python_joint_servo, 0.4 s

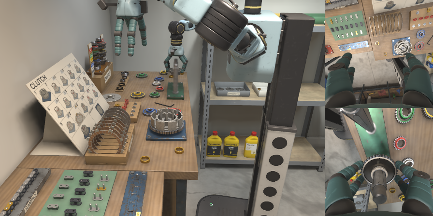R joints 102 78 -110 122 87 -82 47, 393 -311 114, 0 0 -100, 100 -6 0, 65, tips 20 -39 130, 19 42 131, -19 43 131, -19 -42 131. L joints 145 69 -114 95 -68 116 -62, 403 379 387, 0 0 -100, 0 -100 0, 112, tips 19 66 131, 19 -66 131, -19 -66 131, -19 66 131. Torso joints 763. Base. Camera 140 1147 561, 20 -89 -42, -98 -22 0
right.servo_j([1.782, 1.359, -1.918, 2.131, 1.527, -1.427, 0.828])
right.gripper.move(0.065)
right.move_thumb(0.020, -0.039, 0.130)
right.move_index(0.019, 0.042, 0.131)
right.move_middle(-0.019, 0.043, 0.131)
right.move_ring(-0.019, -0.042, 0.131)
left.servo_j([2.527, 1.196, -1.984, 1.664, -1.183, 2.021, -1.085])
left.gripper.move(0.112)
left.move_thumb(0.019, 0.066, 0.131)
left.move_index(0.019, -0.066, 0.131)
left.move_middle(-0.019, -0.066, 0.131)
left.move_ring(-0.019, 0.066, 0.131)
torso.move(0.763)
base.move(0.000, 0.000, 0.000)

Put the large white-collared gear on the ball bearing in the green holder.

right.servo_j([1.754, 1.354, -1.927, 2.118, 1.512, -1.398, 0.831])
right.gripper.move(0.070)
right.move_thumb(0.020, -0.043, 0.130)
right.move_index(0.019, 0.046, 0.131)
right.move_middle(-0.019, 0.047, 0.131)
right.move_ring(-0.019, -0.045, 0.131)
left.servo_j([2.525, 1.192, -1.984, 1.660, -1.183, 2.020, -1.086])
